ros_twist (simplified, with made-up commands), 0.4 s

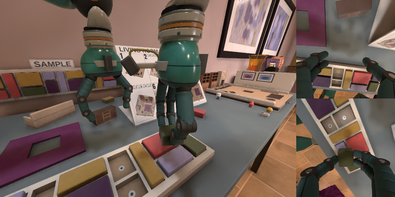R 359 -83 103, 1 0 -100, 100 -2 1, 30, tips 0 -24 145, 12 24 146, -12 23 146. L 468 50 105, 2 -1 -100, 50 -87 2, 78, tips 0 48 145, 12 -47 147, -12 -47 146. Base. Camera 197 -14 225, 93 -14 -33, -15 -99 0

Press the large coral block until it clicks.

right_twist: {linear: {x: -0.092, y: 0.167, z: -0.034}, angular: {x: 0.00, y: 0.00, z: 0.84}}
right_gripper: {position: 0.016}
right_thumb: {thumb_x: 0.000, thumb_y: 0.000, thumb_z: 0.000}
right_index: {index_x: 0.000, index_y: 0.000, index_z: 0.000}
right_middle: {middle_x: 0.000, middle_y: 0.000, middle_z: 0.000}
left_twist: {linear: {x: 0.054, y: 0.109, z: 0.002}, angular: {x: -0.02, y: 0.02, z: 1.39}}
left_gripper: {position: 0.078}
left_thumb: {thumb_x: 0.000, thumb_y: 0.000, thumb_z: 0.000}
left_index: {index_x: 0.000, index_y: 0.000, index_z: 0.000}
left_middle: {middle_x: 0.000, middle_y: 0.000, middle_z: 0.000}
cmd_vel: {linear: {x: 0.000, y: 0.000}, angular: {z: 0.000}}
